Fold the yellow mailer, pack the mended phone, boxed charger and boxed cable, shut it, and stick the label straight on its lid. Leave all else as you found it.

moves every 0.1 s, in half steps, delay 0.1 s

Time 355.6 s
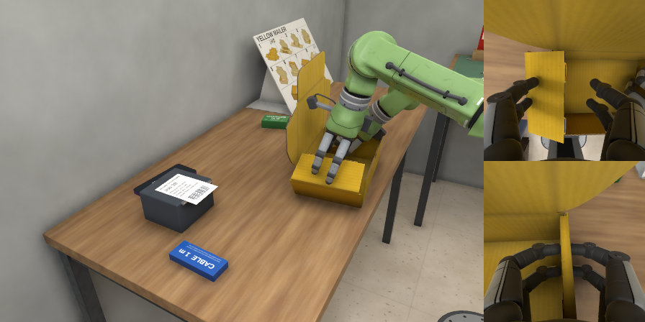C529 R560626486444575535547495588005t519490628i518511629m482510629r482489628e668574442 L544607436480596517545494589080t519548646i518452647m482438645r482547647e610560371

L505430505i500501500m500525502
L500414500504500499500m500517500
L497418495498500500500
L497448495m500499500
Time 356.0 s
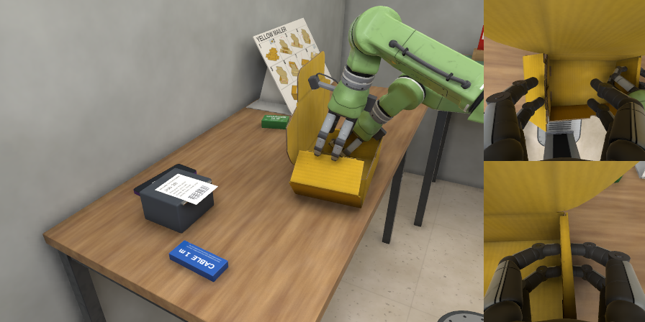C529 R560626486444575535547495588005t519490628i518511629m482510629r482489628e668574442 L546594437482596522546488588081t519548646i518451647m482461647r482548647e610555371

L498478498498498500500m500491500
Lm500489500
hold
hold
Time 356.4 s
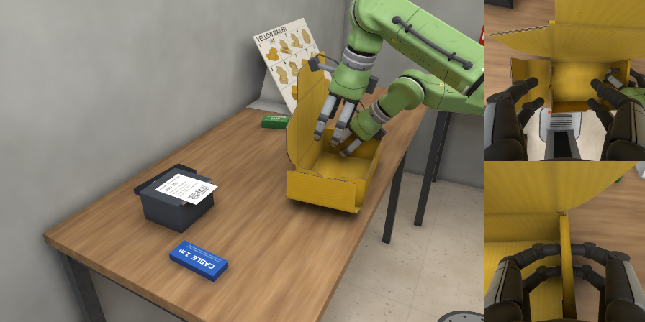C529 R560626486444575535547495588005t519490628i518511629m482510629r482489628e668574442 L545587436481596521546490588081t519548646i518451647m482457647r482548647e609552372

Lm500498500
hold
L500500498
hold
hold
